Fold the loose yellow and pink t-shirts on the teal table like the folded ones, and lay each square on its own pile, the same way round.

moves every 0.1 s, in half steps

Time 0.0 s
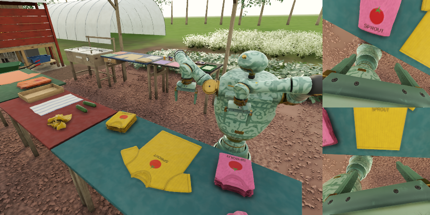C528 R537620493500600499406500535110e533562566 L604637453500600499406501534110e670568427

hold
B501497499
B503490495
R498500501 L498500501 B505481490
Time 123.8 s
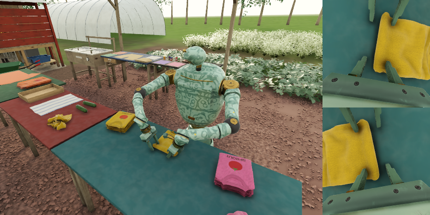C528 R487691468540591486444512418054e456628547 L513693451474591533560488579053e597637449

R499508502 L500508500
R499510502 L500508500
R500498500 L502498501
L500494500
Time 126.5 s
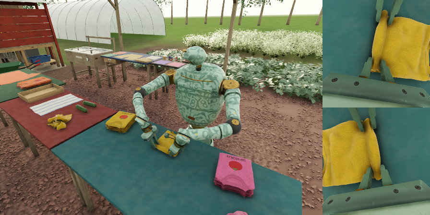C528 R489691470540590486444512418019e455628549 L514694453474591533560488579019e599638449

R505506505 L507508506
R505506505500500500493 L507508506500500500493
R505504505 L506506508
R504506507500500500495 L504508507501500498495
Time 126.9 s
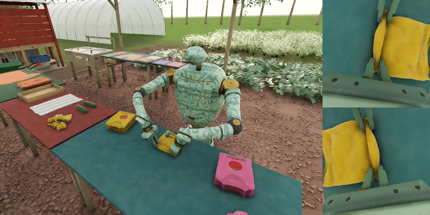C528 R489691471540590485444512418010e455628549 L515694454473591533560489580010e601638449

R504506507 L504508507
R504504507502500501495 L504506507500502500495
R504504507502500501495 L506508508500502500495
L506508508
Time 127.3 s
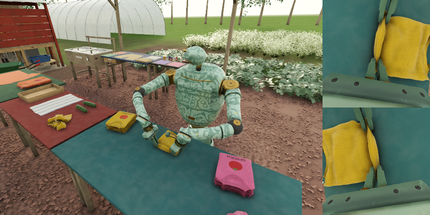C528 R490691472540591486444512418007e454628550 L516694455473590533560489579007e601638449

R503504505 L505506505
hold
R501506502
hold
hold
L501508502
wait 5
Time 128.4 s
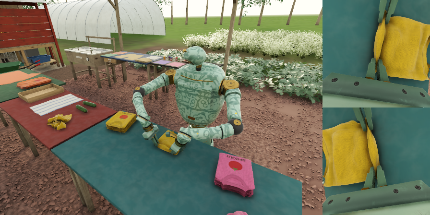C528 R490691473540590485444512418007e454628551 L516694456473590533560489579007e602638449

R501498502499500502500 L503500503498500499500
R503488505 L505490505
R505474505498500501500 L507476506498500501500
R505462505495500503500 L507464506496500501500
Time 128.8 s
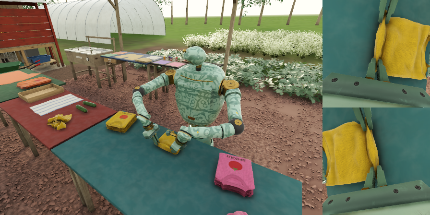C528 R491688473539591485444511418007e453627552 L517691456473591532560490580006e603637448

R505452505495502503500 L504452507496500501500
R504446507497502503500 L504446509497500503500
R504442507497500503500 L506444508497500503500
R505444505498500501500 L506446508498500501500
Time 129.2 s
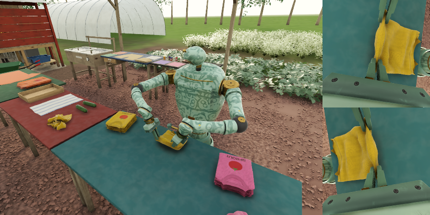C528 R492677475536591482443506418007e450620554 L517680458471591529560493580006e606632446

R505444505498500501500 L506444508498500501500
R503444505498500501500 L504444507498500501500
R503444503498502501500 L503444505498500501500
R503444503498502501500 L501444502498500501500
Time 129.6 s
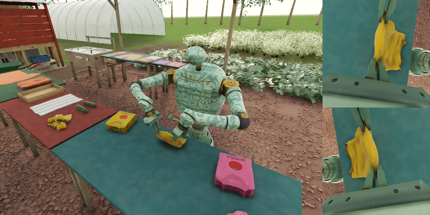C528 R492665476535591479442504419007e449614555 L518668459469591527559496581006e607625444

R500444500498500501500 L501444502498500501500
R499444498498500501500 L500444500498500501500
R497444495498500501500e503462497 L499444498498500501500
R497444495498500501500 L497444495
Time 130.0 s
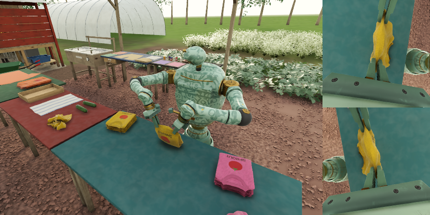C528 R492653475534591478442502419007e449607556 L518656458468591525559498581006e606618443

R495444495 L495446495498500501500
R494446492499500502500 L493446494
R494444490 L494444492
R494444490 L494444492
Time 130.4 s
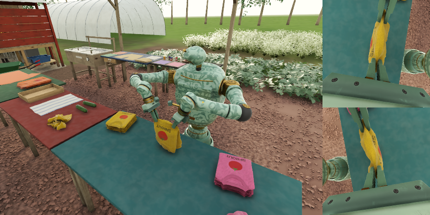C528 R491641473533592477442501419007e450600554 L516644457468591524559499581006e604611443

R492444490498502499500 L494446492
R492446490 L492446490
R491448487 L491446489
R490448485 L489448489498500501500
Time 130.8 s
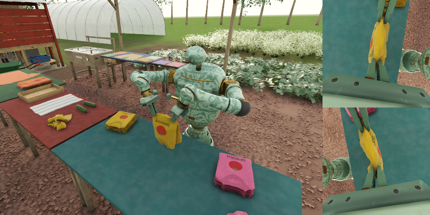C528 R489629471533591476441500419007e452594552 L514632454468591525559499581006e601604444

R492452485 L489454487
R493460488 L491460487
R492468490 L494468490
R495478495 L495478495
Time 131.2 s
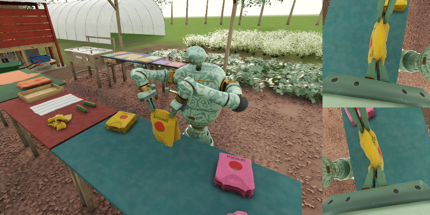C528 R487620468533591476441500419007e455590550 L512623451467592524559500581006e598598445

R499488498 L496488499
R500496500 L500496500
hold
hold
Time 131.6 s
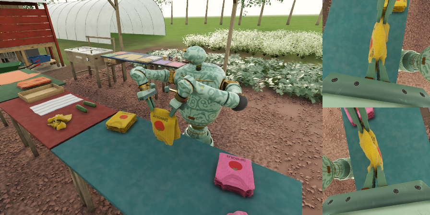C528 R487619468533591476441500419007e455589549 L512622451467591524559500581006e597597445

hold
hold
hold
hold
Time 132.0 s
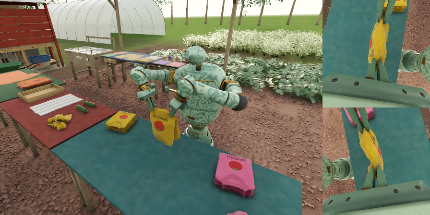C528 R487619468533591476441500419007e455589549 L512622451467591524559500581006e597597445

hold
hold
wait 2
B500498500
B499494502
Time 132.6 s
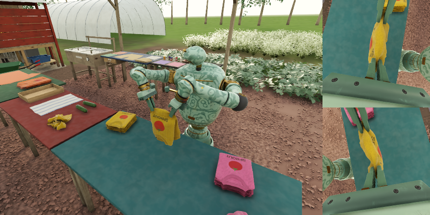C528 R487619468533591476441500419007e455589549 L512622451467591524559500581006e597597445

B498488503
L499498504500500500500 B497483504
B497477506
B496472508
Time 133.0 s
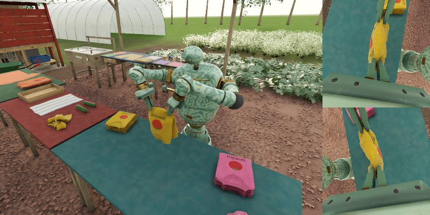C528 R483619471533591477442500418007e450589553 L508622455467591524558500582006e593597451

B495467509
B494463509
B494458511
B493454512
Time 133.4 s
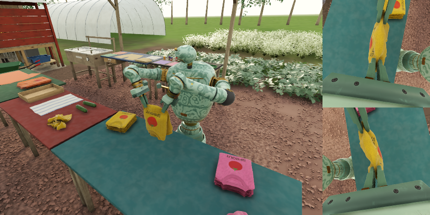C528 R474619480534591478445500417007e439589560 L500622464466591523555500583006e585597462

B493451513
B493448513
B492445514
B491442515
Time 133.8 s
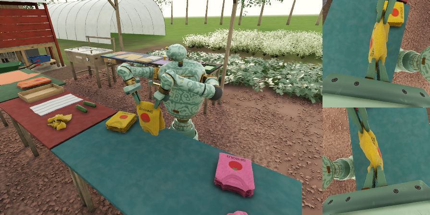C528 R462619491535591479448500415007e424589570 L488622477465591521552500586006e573597478

B491440516
B492440516
B492439516
B491439516
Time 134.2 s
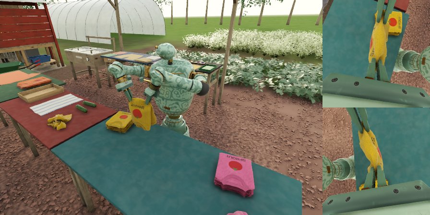C528 R446619504536591481452500412007e405589581 L473622491464591519548500588006e559597496

B491439516
B491439515
B492441515
B492443515
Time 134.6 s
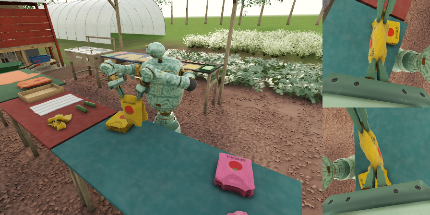C528 R430619516537591482456500410007e385589591 L458622505464591518543500590006e543597514

B492445514
B492448514
B493451513
B494455512
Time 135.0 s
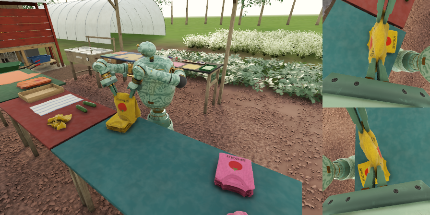C528 R416619526538591484460500408007e368589599 L444622516463591516540500592006e529597528

B494459510
B494464509
B495469508
B496473507
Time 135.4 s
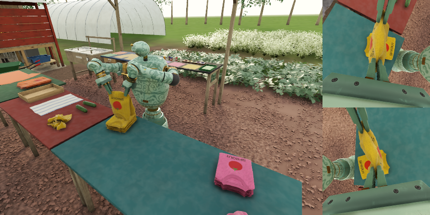C528 R406619533538591485463500407007e355589604 L434622523462591515537500593006e518597538

B497478506
B498484504
B498489503
hold
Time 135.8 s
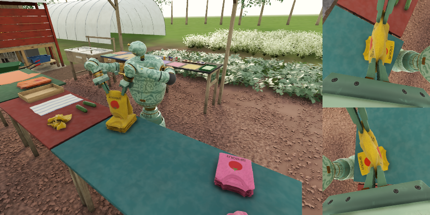C528 R401619536538591485464500407007e349589606 L429622526462591515536500593006e513597543

hold
hold
hold
R499498502500498500500
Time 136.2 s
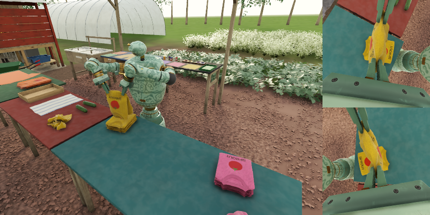C528 R401619536538591486464500407007e349589606 L430622526462591515536500593006e513597543

hold
hold
hold
hold
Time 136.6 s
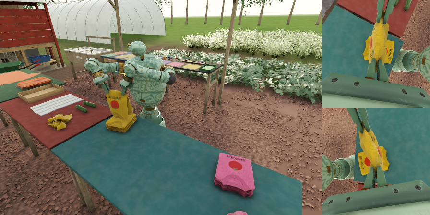C528 R401619536538591486465500406007e349589606 L429622526462591515536500593006e513597543

hold
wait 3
R497498497 L499498496
R494500490498500501500 L495498488498498501500
R493500481496500501500 L491500481496498501500
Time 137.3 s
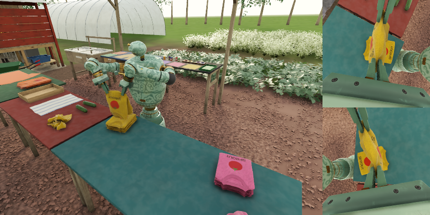C528 R400619535538591485465500406007e350589606 L429622525462591514535501594006e513597543

R490500477496500501500 L488502476496498501500
R485502471493500502500 L487502472495498503500
R484506467493500504500 L485502465493496504500
R485506465493500502500 L483504464491496502500
